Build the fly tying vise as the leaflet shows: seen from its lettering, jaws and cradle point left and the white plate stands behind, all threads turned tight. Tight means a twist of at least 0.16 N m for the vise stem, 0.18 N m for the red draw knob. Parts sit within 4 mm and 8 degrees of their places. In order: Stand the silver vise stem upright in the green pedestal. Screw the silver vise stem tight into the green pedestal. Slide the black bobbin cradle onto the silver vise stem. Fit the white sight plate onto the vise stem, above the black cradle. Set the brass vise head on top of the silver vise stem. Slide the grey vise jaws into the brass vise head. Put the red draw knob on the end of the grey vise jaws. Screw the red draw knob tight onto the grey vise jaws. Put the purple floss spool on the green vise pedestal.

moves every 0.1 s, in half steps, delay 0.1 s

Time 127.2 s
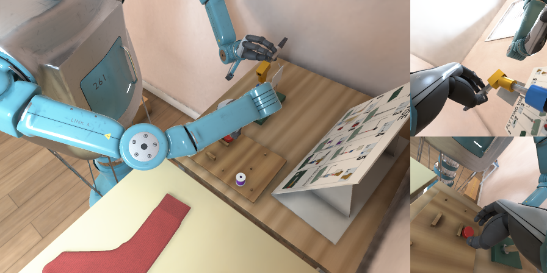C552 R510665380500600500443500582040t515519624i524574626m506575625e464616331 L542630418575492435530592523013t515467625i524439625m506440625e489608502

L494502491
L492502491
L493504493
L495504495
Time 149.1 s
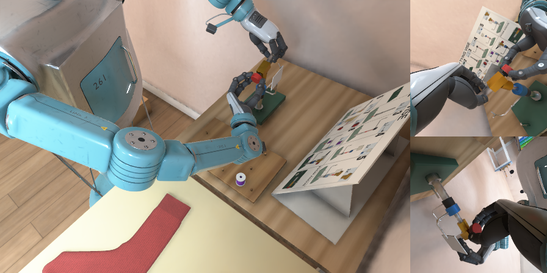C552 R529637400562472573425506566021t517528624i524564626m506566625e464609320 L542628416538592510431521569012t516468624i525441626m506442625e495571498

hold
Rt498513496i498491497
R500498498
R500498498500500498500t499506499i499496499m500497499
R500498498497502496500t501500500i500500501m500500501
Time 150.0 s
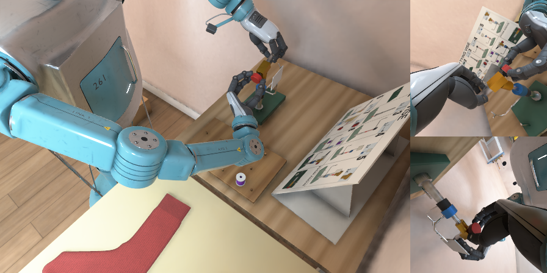C552 R529636400561471573424505565025t518526624i525566626m506566625e464610320 L542628416538592510431521569012t516468624i524441626m506442625e495571498

R500502500430534418500t499496500i500504500m500504500
R500502498423534411500t500498500i499503500m500502500
R500500498423534411500t500499500i499503499
R498502500423534411500t499500500
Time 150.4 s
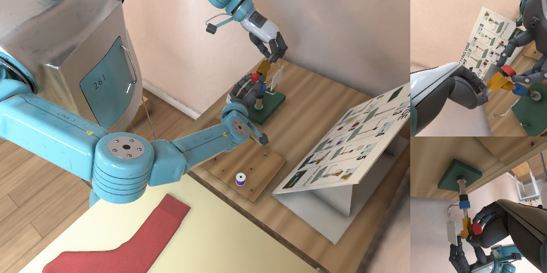C552 R529636400562471573460568561032t517523624i525569626m506570625e461599307 L542628416538592510431521569012t516468624i524441626m506442625e495571498

R498504500423536411500
R502500500425536411500t498500500m500501500
R504498497425536413500
R502500500425538413500i499500500
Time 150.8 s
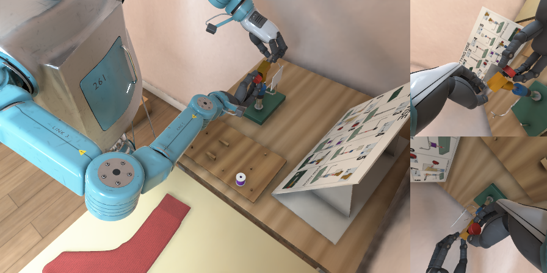C552 R529637400561471574527595514032t516523624i524571625m506570625e457608304 L542628416538592510431521569012t516468624i524441626m506442625e495571498

R500502500427538410500
R500502502427536410500
R500502502425536411500
R500502502425536411500
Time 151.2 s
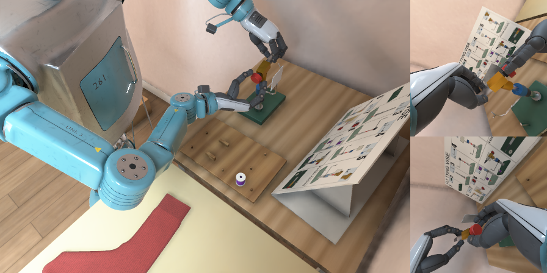C552 R529636400562472573571560463033t515523624i524571625m506571625e458617314 L542628416538592510431521569012t516468624i524441626m506442625e495571498

R498502502442526430500
R498502502472514464500
hold
R500500500 Li497511496m500506498
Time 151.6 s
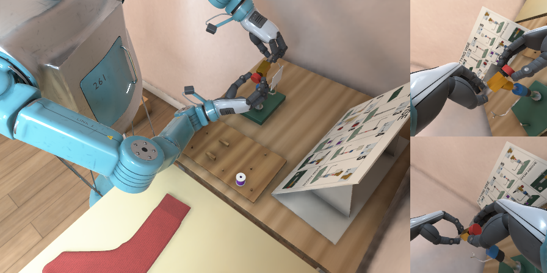C552 R529636400562472573575493434033t515523624i523571625m506571625e459622325 L542628416538592510431521569012t516468624i525441626m506442625e495571498

hold
Rt500503500i500498500m500498500
Rt500505500i500496500m500495500
Rt500505500
R500500500502498502500t500505500i500496500m500495500
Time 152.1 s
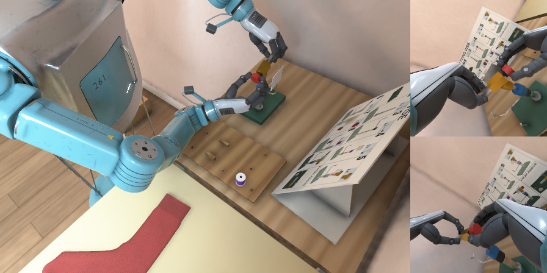C552 R529636400562471573574492433029t515525624i523569625m506569625e459623325 L542628416538592510431521569012t515468624i523441626m506441626e495571498

Rt500499500i500496500m500495500
R502500500503498504500i500496500m501500500
R500500500505498507500i500496501m500501500
R500500500510494515500i500496500
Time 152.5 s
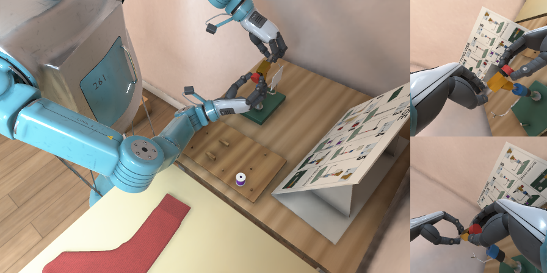C552 R529636400562471573575494434025t515525625i523564625m506566626e459622325 L542628416538592510431521569012t515468624i523441626m506441626e495571498

R500500500520490525500t500503500i500500499m500499500
R500500500542480550500t500508499i500499499m500496499e498484464
R502502500563472575500t501509498i500499499m500495498
R500502500573466588500i499497499
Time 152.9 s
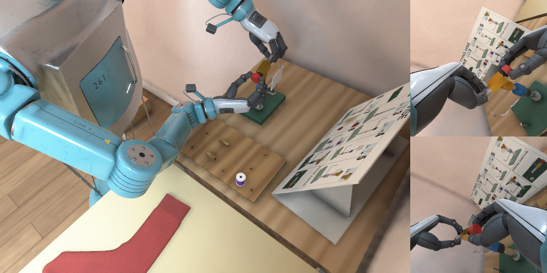C552 R529636400562471573578520441024t515526625i524564625m507566626e459621320 L542628416538592510431521569012t515468624i523441626m506441626e495571498

R500500500575464589500t502508498i499496499
R500500500575464589500t501510498i499495499m500495499
R500502500575464589500t501511497m500494498
R498502502575464591500t502513497i499494499
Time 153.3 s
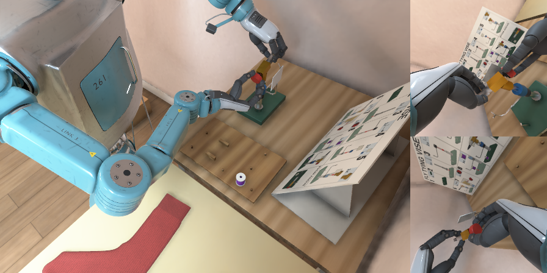C552 R529637400562471573552585489023t515527624i524563625m506566625e457614307 L542628416538592510431521569012t515468624i523441626m506441626e495571498

R498500502575464591500t502514496i499493498m499493497
R500500500575464589500t502515496
R500498500577464589500
R500498500577464589500
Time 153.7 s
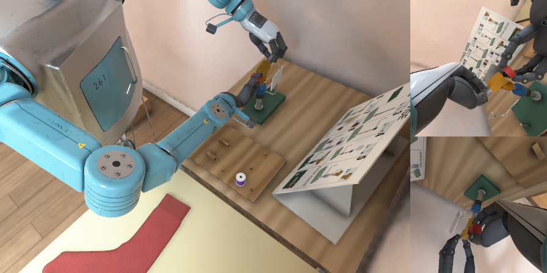C552 R529637400562472573486588546021t515527624i524563625m506565625e459599304 L542628416538592510431521569012t515468624i523441626m506441626e495571498

R500496500575464589500
R498496500575462589500
R498498500572466584500
R498498498547478553500
